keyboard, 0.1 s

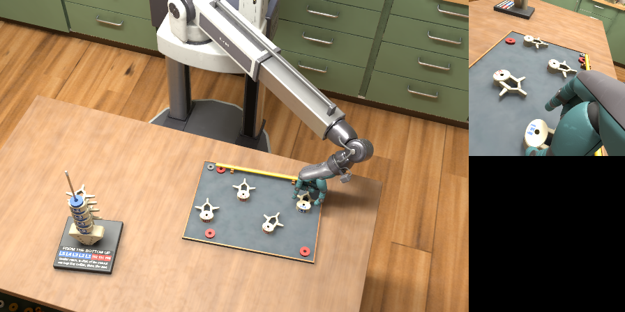R 259 1555 999, -13 92 -38, -95 0 33, 32, tips 15 13 122, 15 83 123, 7 36 87, -9 31 78, -19 32 70. Base. Camera 1615, 2 80 60, 100 -3 0

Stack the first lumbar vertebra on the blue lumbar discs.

> a1 f7 s1 x3 thumb -1 -5 0 index -1 5 0 middle -1 1 2 ring 0 1 2 little 0 1 2
